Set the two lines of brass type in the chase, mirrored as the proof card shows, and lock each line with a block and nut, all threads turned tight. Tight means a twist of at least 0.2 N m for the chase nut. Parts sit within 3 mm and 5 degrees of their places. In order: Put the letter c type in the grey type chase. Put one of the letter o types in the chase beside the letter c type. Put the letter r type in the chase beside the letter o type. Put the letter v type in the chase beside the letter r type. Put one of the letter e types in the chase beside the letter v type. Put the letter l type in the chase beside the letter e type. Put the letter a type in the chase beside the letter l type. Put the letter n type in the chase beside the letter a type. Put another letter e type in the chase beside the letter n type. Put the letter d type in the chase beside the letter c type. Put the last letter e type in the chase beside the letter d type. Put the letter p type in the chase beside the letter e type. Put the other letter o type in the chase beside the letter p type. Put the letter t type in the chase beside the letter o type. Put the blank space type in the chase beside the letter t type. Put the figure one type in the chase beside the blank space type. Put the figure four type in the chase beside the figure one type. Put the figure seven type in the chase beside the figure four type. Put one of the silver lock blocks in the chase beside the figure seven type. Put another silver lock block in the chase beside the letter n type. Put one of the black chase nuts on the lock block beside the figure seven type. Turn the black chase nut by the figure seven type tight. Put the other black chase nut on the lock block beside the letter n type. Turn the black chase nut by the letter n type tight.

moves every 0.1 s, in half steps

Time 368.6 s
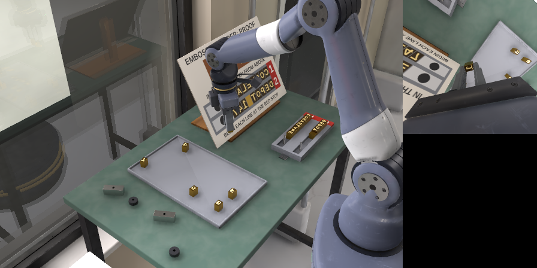C537 R524691506510599503524500403019e562583457

R685500522500448496500
R680500536502448496500
R670504548502448496500
R659514557502450496500
R639542562502454496500
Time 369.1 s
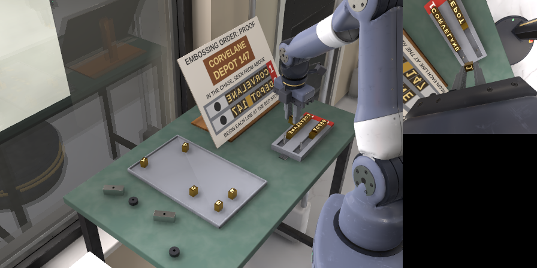C537 R570693518508599508567501426019e584575455

R611566556502462496500
R572578542502474496500
R541576526502486496500
R517556513
R506532504
